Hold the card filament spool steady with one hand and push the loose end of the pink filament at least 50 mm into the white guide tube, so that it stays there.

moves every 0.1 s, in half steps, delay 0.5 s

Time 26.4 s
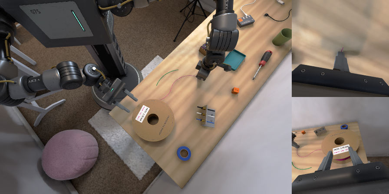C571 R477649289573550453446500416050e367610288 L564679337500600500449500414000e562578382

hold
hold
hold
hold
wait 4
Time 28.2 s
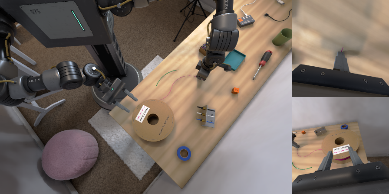C571 R477649289573550453446500416050e367610288 L564679337500600500449500414000e562578382

hold
hold
hold
hold
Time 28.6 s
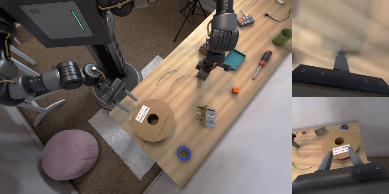C571 R477649289573550453446500416050e367610288 L564679337500600500449500414000e562578382

hold
hold
hold
hold
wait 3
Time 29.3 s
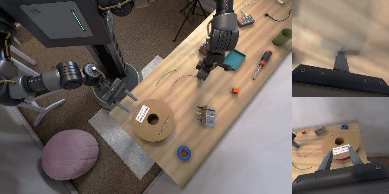C571 R477649289573550453446499416050e367610288 L564679337500600500449500414000e562578382

hold
hold
hold
hold
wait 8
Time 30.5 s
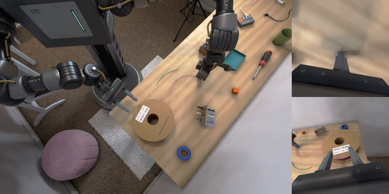C571 R477649289573550453446500416050e367610288 L564679337500600500449501414000e562578382

hold
hold
hold
hold
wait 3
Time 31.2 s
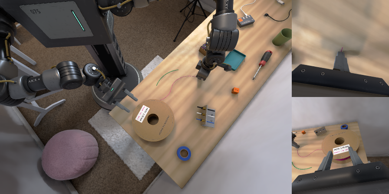C571 R477649289573550453446500416050e367610288 L564679337500600500449500414000e562578382

hold
R521516488 L493492472500498503500
R538526479 L484480451502496504500
R546538475 L473466422501494506500
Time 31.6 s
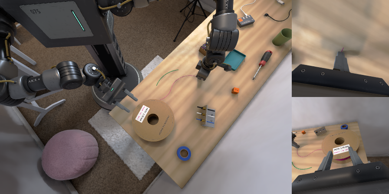C571 R477649289573550453446499416050e367610288 L564679337500600500449500414000e562578382

R541544476503500500500 L462456397498492506500e499500474
R526540485 L462474417505490506500e493470460
R510532493 L474502455515488506500
R502526497 L477498450511488506500e491464468
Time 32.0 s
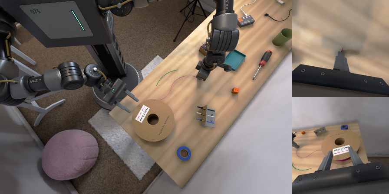C571 R480651288573550453446499416050e370611288 L562677334498600501451500413000e562580381

R500524497 L478486443505488506500e491472478
R501522498 L474490438508486509500
R502522497 L466494425512482511500
R502518497 L457492410510478513500
